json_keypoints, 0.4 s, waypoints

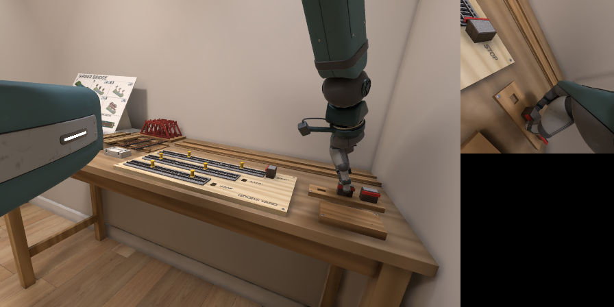R 590 371 38, 22 -29 -93, 42 89 -17, 11, tips 15 29 125, 15 65 126, 7 44 69. Base. Camera 280 -81 226, 6 96 -27, 100 -4 8
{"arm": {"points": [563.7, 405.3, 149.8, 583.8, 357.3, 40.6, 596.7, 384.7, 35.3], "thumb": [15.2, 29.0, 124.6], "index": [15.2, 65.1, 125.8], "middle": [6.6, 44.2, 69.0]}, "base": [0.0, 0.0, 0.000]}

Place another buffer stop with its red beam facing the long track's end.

{"arm": {"points": [563.9, 405.5, 159.5, 586.1, 362.4, 49.3, 594.5, 380.2, 45.8], "thumb": [16.1, 38.2, 122.5], "index": [16.9, 56.7, 123.3], "middle": [6.6, 44.2, 66.0]}, "base": [0.1, 0.0, 0.000]}
